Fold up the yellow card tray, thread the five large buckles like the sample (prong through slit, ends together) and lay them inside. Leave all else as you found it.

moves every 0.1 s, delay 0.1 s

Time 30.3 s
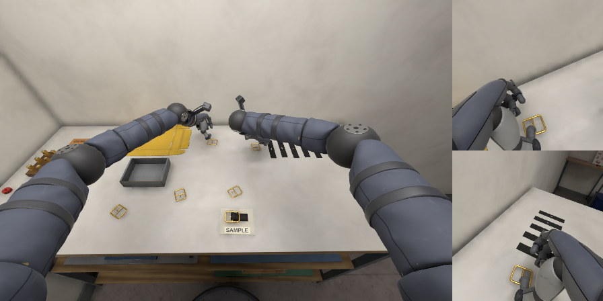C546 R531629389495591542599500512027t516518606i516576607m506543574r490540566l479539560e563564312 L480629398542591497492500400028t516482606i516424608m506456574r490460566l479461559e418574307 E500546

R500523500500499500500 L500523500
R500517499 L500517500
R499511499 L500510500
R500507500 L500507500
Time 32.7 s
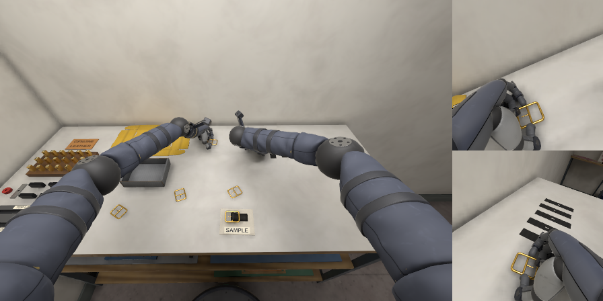C546 R531643389494591542599500515021t517521606i517570607m506543574r490540565l479539559e560572311 L480643398542591496490500401021t517479606i517430607m506456573r490460565l479461559e423582306 E500546

Rt500506498i501493498m500500497r500500497l501501498 Lt500494498i501507498m500500497r500500497l501499497
Rm500500497r500500497l501501498 Lt499497499i501505499m500500497r500500497
Rm500500497r500500497l501501498 Lt499496499i501506499m500500497r500500497l500500498
R501500501t499504499i500494498m500500497r500500497l500500498 L500500500t499495498i501507498m500500497r500500497l500500498
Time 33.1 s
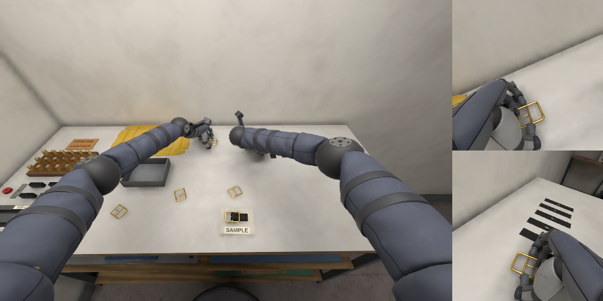C546 R531643389494591542599500515020t517522607i517571608m506543569r490540561l479540556e560572311 L480643398542591496490500401021t517478606i517429607m506456569r490460561l479460555e423582306 E500546

R500498501t499502499i500496499m500500497l500500498 L500498500m500500497l500500498
R500496500m500501498r499501499 L500496501m500500497r499499498l500499498
R500494500 L501494501t500498499i501505499
R501492497500498500500m500500501 L501491496500503500500i501504499m500499500r500498500
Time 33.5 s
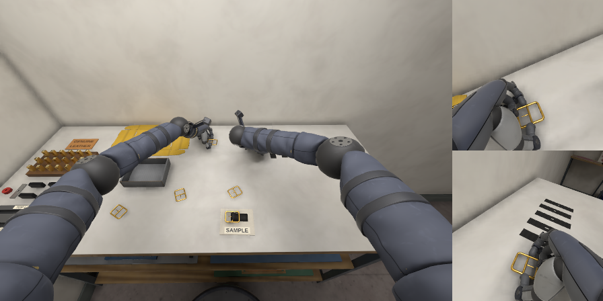C546 R531642389494591542599499515020t517522607i517571608m506544566r490541559l479541553e560571311 L480642397542591496490500401021t517478607i517429608m506456565r490460558l479460553e422581305 E500546

R501490491500494500500 L500489490500509500500m500500501l500500501
R503488484500488500500e532485498 L499487482500516500500m500500502r500499501
R504485477500483500500e542480495 L499484474500523499500
R505483473500480500500r500501501l500500501 L500482470500527499500
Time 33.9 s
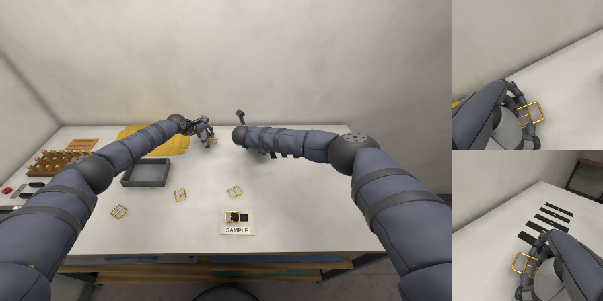C546 R532638385491591541597499524020t517522607i517571608m506544567r490541559l479541553e568568310 L480638393541591490477500403021t517478607i517429608m506456565r490458558l478459553e418580304 E500546

R505483472499479500500t500503499i501495498r500501500 L500483469500528500500t499497499i500505498
R504486472499479500500i501494498m500501499r500501499l500500499 L501486468500529500500i500506498m500500499r500500499
R504489472499479501500t500504499m500501498r500501498l500501498 L500488468499529500500t500496499m500499498l500499499e496496500
R504491473499479501500m500501497r500501498e535486483 L500490468499528500500t500495498i501507497r500499498l500499498e499496502
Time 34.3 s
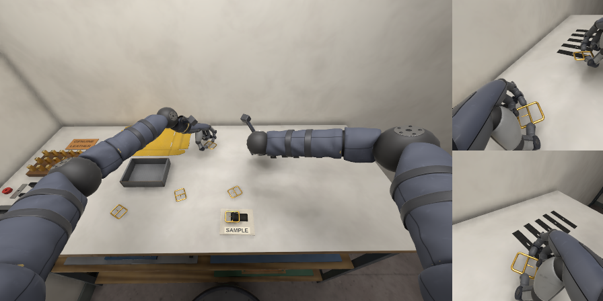C546 R533631373479591536585499552021t517522607i517571608m506544566r490542559l478541554e587560306 L480631380534591475440500420021t517478607i517429608m506456566r490458558l478459553e413580303 E500546

R504492473500479500500t500502499i501496499m500500499e532487482 L501492468500528500500m500499498e501497502
R503494473500479500500m500500501r500500501l501499501e532489480 L501495468500528499500
R504497473499479500500t499502499m500499502 L501496468499528500500
R504499473499479500500r500499502 L501498468499528500500
